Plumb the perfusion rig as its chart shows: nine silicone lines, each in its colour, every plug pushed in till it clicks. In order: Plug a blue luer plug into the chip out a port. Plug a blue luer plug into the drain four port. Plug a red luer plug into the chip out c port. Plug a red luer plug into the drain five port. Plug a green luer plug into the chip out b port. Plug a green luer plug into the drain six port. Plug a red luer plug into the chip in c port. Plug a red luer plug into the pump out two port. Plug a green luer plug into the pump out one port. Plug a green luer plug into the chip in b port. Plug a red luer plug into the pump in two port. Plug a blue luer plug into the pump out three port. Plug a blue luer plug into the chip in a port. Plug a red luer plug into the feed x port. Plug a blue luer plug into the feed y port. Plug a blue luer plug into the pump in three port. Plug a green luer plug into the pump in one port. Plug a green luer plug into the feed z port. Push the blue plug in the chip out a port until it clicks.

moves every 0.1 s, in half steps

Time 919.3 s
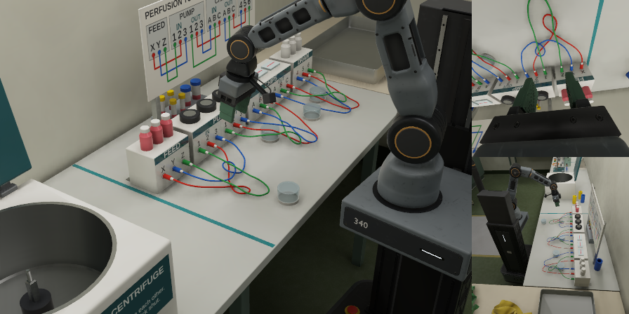C531 R495669581484598511444500417050e571581544

R500506500
hold
hold
hold
B497500502
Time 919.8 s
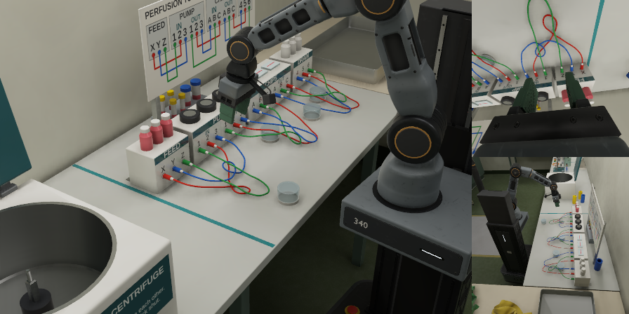C531 R494670581484598510444500417050e571581544

B486500509
B472499519
B458499528
B448498533
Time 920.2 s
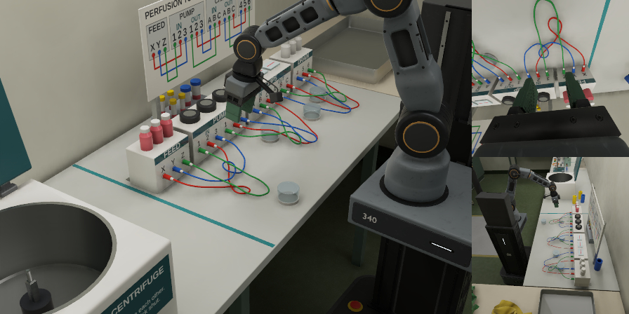C531 R499670583484598510449500414050e577581550

R500500500 B440498537
B439498540
B440498538
B446498536
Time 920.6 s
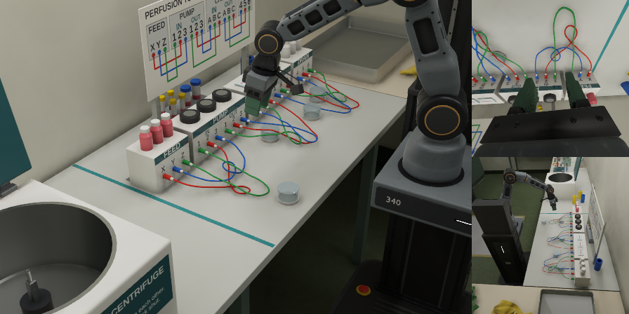C531 R509670590483598508457500410050e592581568

B456499528
B468499519
B483500510
hold
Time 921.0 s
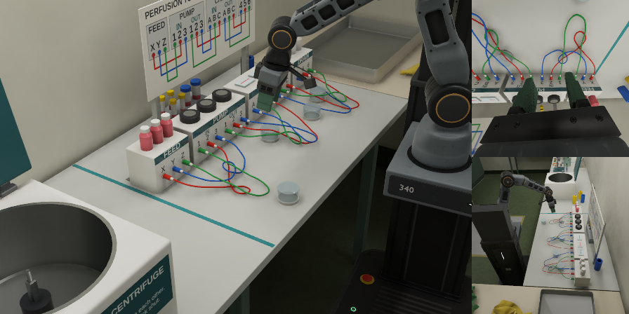C531 R517670597482598506465500406050e599581578

R498500498
hold
hold
hold
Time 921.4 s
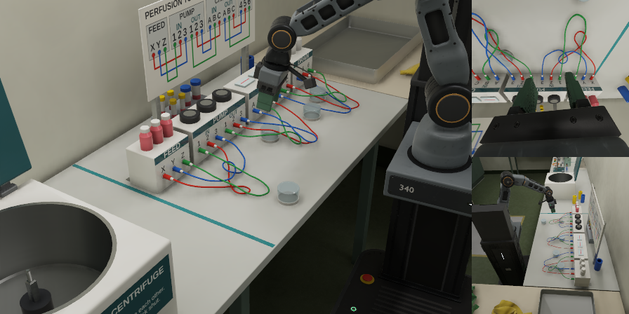C531 R517670597482598507464500407050e599581578

R500502504500500500476 B500500500
R505510524
R511522547500502500500
R516536577500504500500
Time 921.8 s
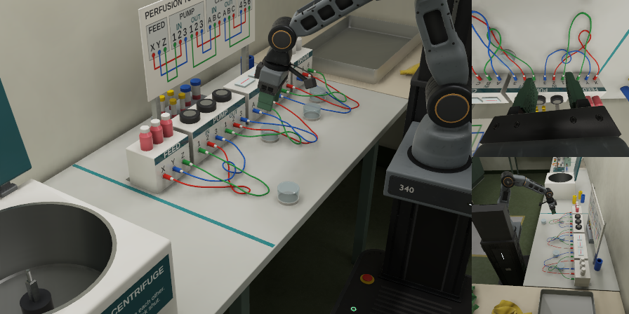C531 R518672602482598507464500407046e598582580

R522548601500506500500
R526554615500508500500
R527554617502510500500
R527554621502510500500
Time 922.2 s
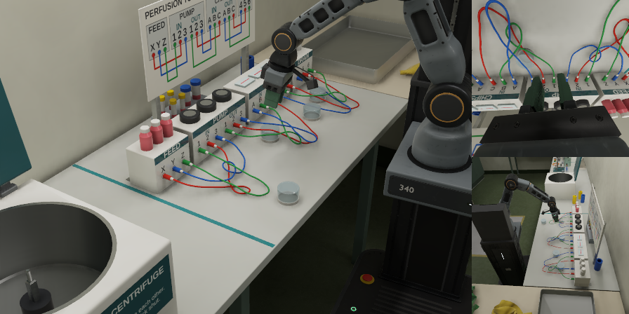C531 R523683624483598507459500409026e594585589

R527554621502510500500
R527554621502510500500
R527554623502510500500
R527548623500510500500
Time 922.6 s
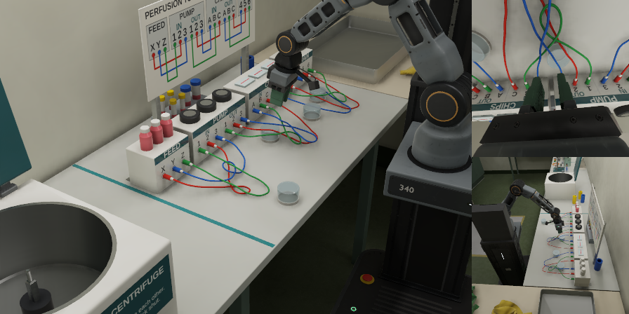C531 R529695650483598509453500412026e588593603

R527542623500510500500
R527534625502510500500
R527524625502508500500
R524512615502506500500
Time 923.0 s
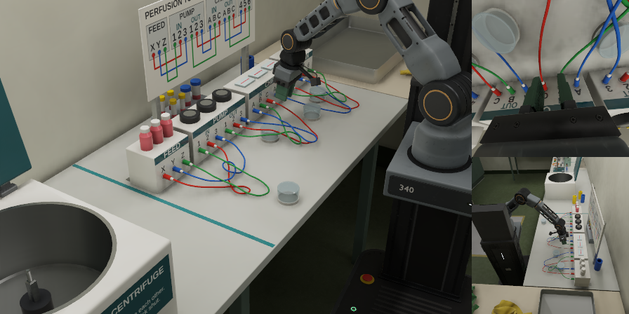C531 R534702673484598510447500415026e587604618

R521504597502506500500
R514498571
R509498550
R503502526
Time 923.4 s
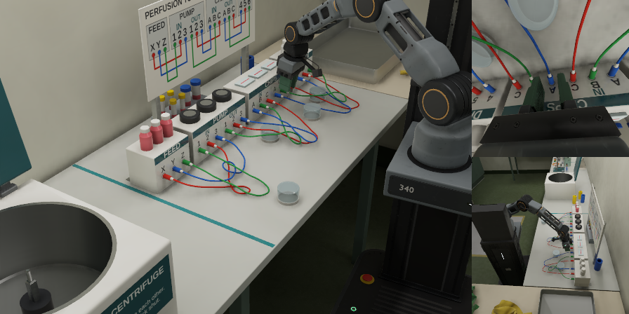C531 R538703692484598510445500417026e588611626

R500506508
R500504500
hold
hold
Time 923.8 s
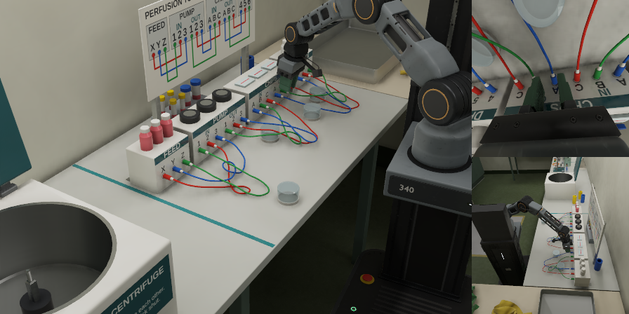C531 R538704693484598511445500417026e588612627

hold
R486518503
R474536507
R476544509
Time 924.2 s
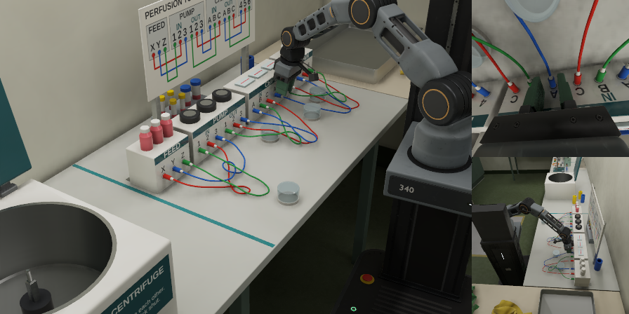C531 R535709694485598511445500417026e586616628

R486534507
R494524502500502502500
R496516502
R500508502
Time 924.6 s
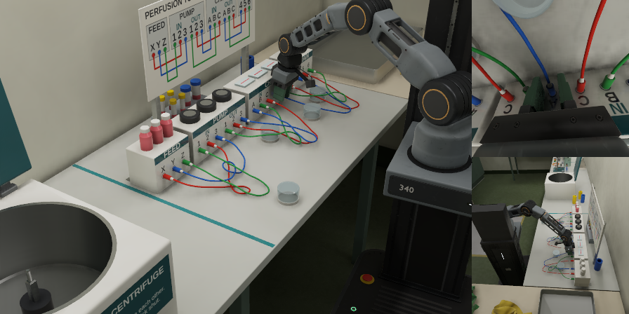C531 R534713695484598511444500417026e584621630

hold
hold
R500498498500500500474
hold
R500500500
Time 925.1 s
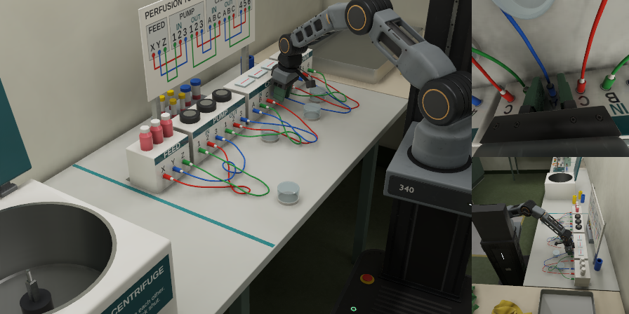C531 R534713695484598511444500417026e584621630

hold
hold
hold
hold
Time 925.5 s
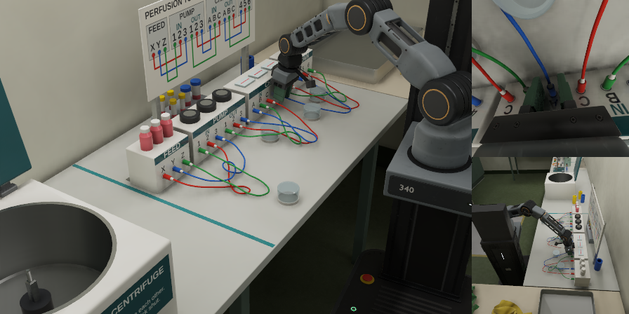C531 R534713695484598511444500417026e584621630

hold
hold
hold
hold
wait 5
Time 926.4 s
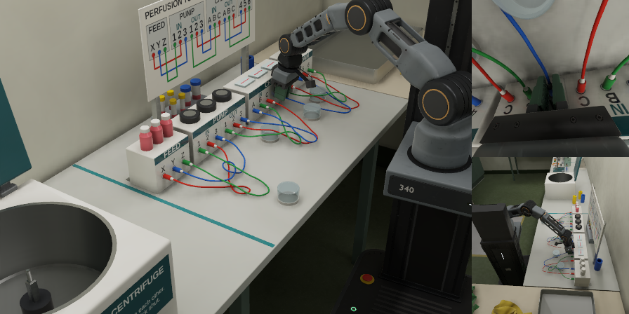C531 R534713695484598511444500417011e584621630

R494500502
R488500507
R481500513
R473500518
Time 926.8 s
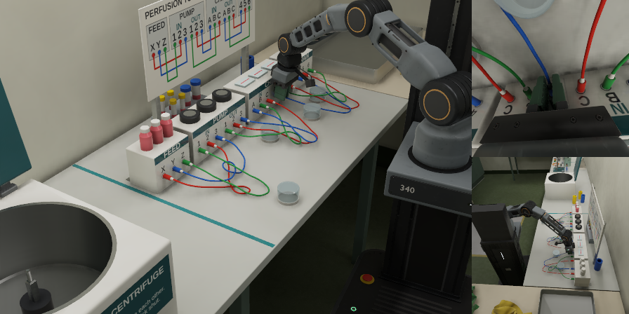C531 R534713695485598509444499417011e584622630

R471500520
hold
R473500520502498502500
R475500517
R486500509
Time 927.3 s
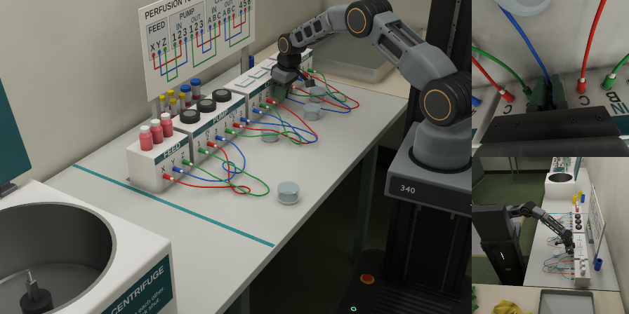C531 R533713695485598510444500417011e584623630

R498500500
R500500500
hold
hold
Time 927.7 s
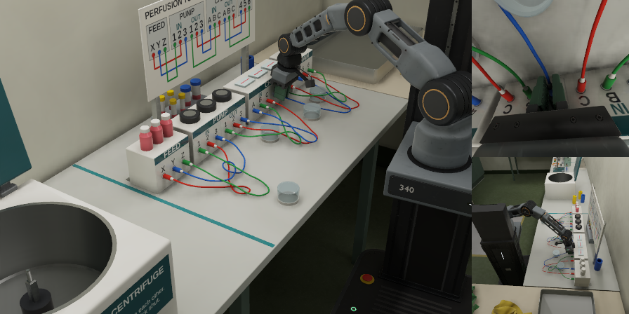C531 R533713695484598510444500417011e584621630

R500500498500500502510
R500500500500500502508
R498500500
hold
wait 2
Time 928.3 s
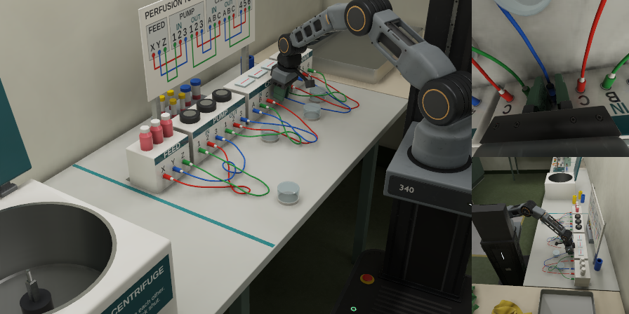C531 R533713695484598510444500417019e584621630

R502496500500500500507
R508478496
R517458487500500500531
R538444466
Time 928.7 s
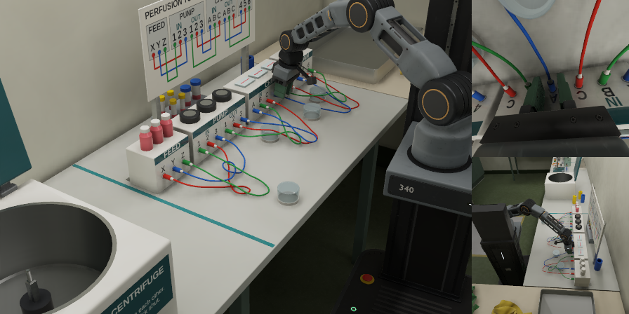C531 R535709694484598510444500417029e586617628

R555438447
R555418445
R545400451
R536392460
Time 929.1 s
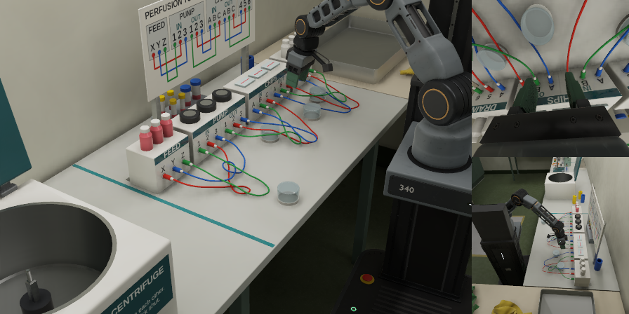C531 R545692683483598511444500417050e594599618

R534390462
R534406462
R532428462
R526454466
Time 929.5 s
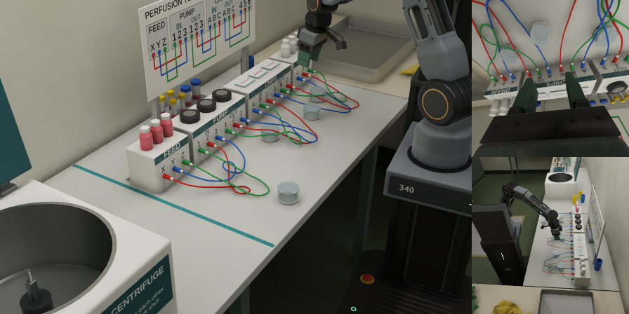C531 R552672675483598511444500417050e603587606

R523476473
R513496485
R504504496
hold
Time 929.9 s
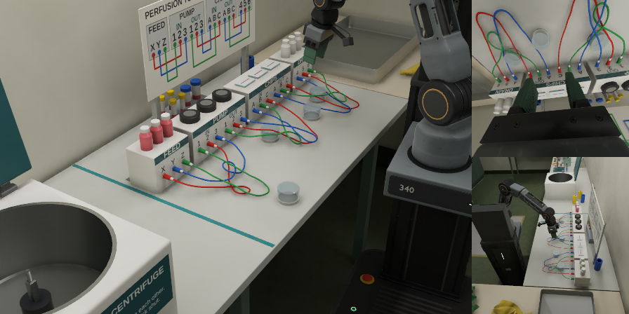C531 R555670672484598511444500417050e606585602

hold
R500500500
hold
hold
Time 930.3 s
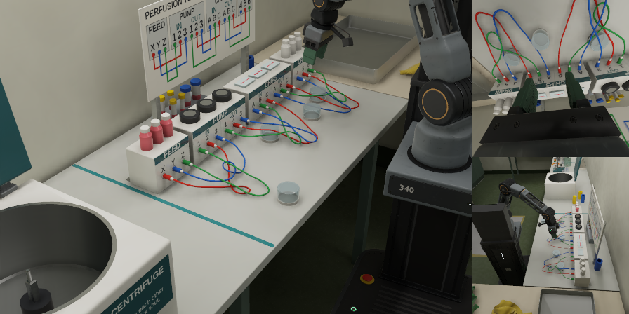C531 R555670672484598510444499417050e606585602

hold
hold
hold
hold
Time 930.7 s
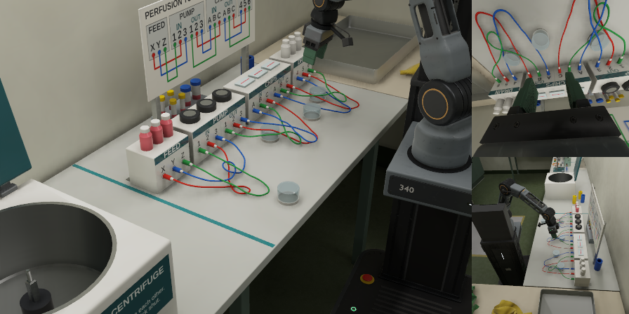C531 R555670672484598510444499417050e606585602

done
